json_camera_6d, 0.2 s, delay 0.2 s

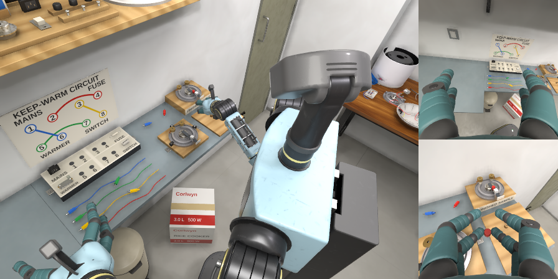R -21 -159 1245, -37 -21 91, 91 -27 31, 22, tips 19 -19 131, 19 19 131, -19 12 130, -19 -15 130. L -246 177 474, -66 -20 73, 67 -60 44, 112, tips 19 66 131, 19 -66 131, -19 -66 131, -19 66 131. Base. Camera 976, 8 -66 -75
{"right": {"position": [-0.021, -0.159, 1.245], "rotation": [-0.179, -0.940, -0.289, 0.912, -0.269, 0.311], "gripper": 0.022, "thumb": [0.019, -0.019, 0.131], "index": [0.019, 0.019, 0.131], "middle": [-0.019, 0.012, 0.130], "ring": [-0.019, -0.015, 0.130]}, "left": {"position": [-0.246, 0.177, 0.474], "rotation": [-0.350, -0.773, -0.528, 0.667, -0.602, 0.439], "gripper": 0.112, "thumb": [0.019, 0.066, 0.131], "index": [0.019, -0.066, 0.131], "middle": [-0.019, -0.066, 0.131], "ring": [-0.019, 0.066, 0.131]}, "base": [0.000, 0.000, 0.000]}

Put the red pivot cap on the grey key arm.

{"right": {"position": [-0.086, -0.073, 1.208], "rotation": [-0.342, -0.864, -0.369, 0.712, -0.494, 0.499], "gripper": 0.022, "thumb": [0.019, -0.019, 0.131], "index": [0.019, 0.019, 0.131], "middle": [-0.019, 0.009, 0.128], "ring": [-0.019, -0.012, 0.129]}, "left": {"position": [-0.246, 0.177, 0.474], "rotation": [-0.349, -0.774, -0.529, 0.667, -0.601, 0.440], "gripper": 0.112, "thumb": [0.019, 0.066, 0.131], "index": [0.019, -0.066, 0.131], "middle": [-0.019, -0.066, 0.131], "ring": [-0.019, 0.066, 0.131]}, "base": [0.000, 0.000, 0.000]}
